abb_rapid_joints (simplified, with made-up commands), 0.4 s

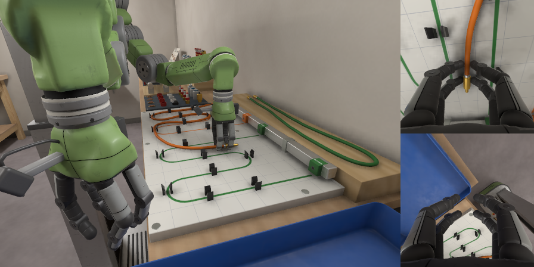R joints 89 -30 87 54 124 143 -107, 86 -574 77, 0 0 -100, -78 62 0, 24, tips 18 -20 147, 18 19 147, -18 20 147, -18 -20 147. L joints -54 24 18 59 136 126 92, 383 -222 -19, 0 -1 -100, 13 99 -1, 9, tips 19 12 147, 18 -13 147, -18 -15 147, -18 15 147. Torso joints 787. Base. Camera 150 -815 299, 24 89 -40, 96 -27 -3
T_ROB_R: MoveAbsJ [89.2,-30.0,86.7,54.0,123.8,143.2,-106.9], v10, fine, tool0;
T_ROB_R: g_MoveTo 23.7;
T_ROB_R: Set_thumb [18.4,-20.3,147.0];
T_ROB_R: Set_index [18.4,19.5,146.6];
T_ROB_R: Set_middle [-18.4,19.5,146.6];
T_ROB_R: Set_ring [-18.4,-19.5,146.6];
T_ROB_L: MoveAbsJ [-53.9,24.3,17.7,59.1,136.1,125.5,92.1], v10, fine, tool0;
T_ROB_L: g_MoveTo 9.4;
T_ROB_L: Set_thumb [18.6,12.1,146.8];
T_ROB_L: Set_index [18.4,-13.3,147.0];
T_ROB_L: Set_middle [-18.4,-14.7,147.4];
T_ROB_L: Set_ring [-18.4,14.6,147.3];
Set_torso [787.1];
Set_base [0.0,0.0,0.0];

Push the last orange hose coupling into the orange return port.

T_ROB_R: MoveAbsJ [89.2,-29.9,86.7,53.9,123.8,143.2,-106.9], v10, fine, tool0;
T_ROB_R: g_MoveTo 24.5;
T_ROB_R: Set_thumb [18.4,-20.2,147.0];
T_ROB_R: Set_index [18.4,19.8,146.7];
T_ROB_R: Set_middle [-18.4,19.8,146.7];
T_ROB_R: Set_ring [-18.4,-19.9,146.7];
T_ROB_L: MoveAbsJ [-53.9,24.4,17.4,58.9,136.4,125.3,92.2], v10, fine, tool0;
T_ROB_L: g_MoveTo 0.0;
T_ROB_L: Set_thumb [18.6,5.3,146.3];
T_ROB_L: Set_index [18.4,-5.4,145.0];
T_ROB_L: Set_middle [-18.4,-10.9,145.6];
T_ROB_L: Set_ring [-18.4,10.0,145.4];
